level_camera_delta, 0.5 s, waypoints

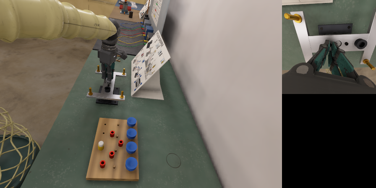R -98 432 647, -1 100 -1, -29 -1 -96, 8. Camera 1390, 11 62 77, 99 -17 0

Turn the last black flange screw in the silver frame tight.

R510500508499629499492
